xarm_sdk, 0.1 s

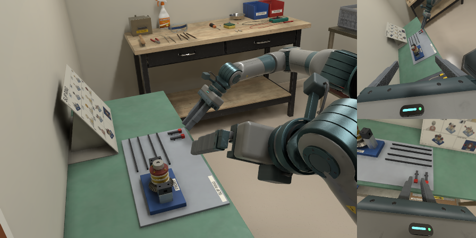R 449 -600 64, 72 -8 -69, -12 -99 0, 29. L 615 22 348, 2 -82 -56, -88 25 -40, 128. Base. Camera 863 438 685, -30 -83 -47, -92 38 -8
right.set_servo_cartesian([449.3, -600.2, 63.7, -179.7, -46.1, -6.9])
right.set_gripper_position(191)
left.set_servo_cartesian([615.0, 22.4, 347.6, -145.0, -46.4, -132.7])
left.set_gripper_position(850)
base.move(0.0, 0.0, 0.0)

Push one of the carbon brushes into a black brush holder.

right.set_servo_cartesian([448.9, -600.4, 61.2, -179.8, -46.1, -7.0])
left.set_servo_cartesian([615.0, 22.3, 347.9, -144.9, -46.4, -132.8])
base.move(0.1, -0.1, 0.0)
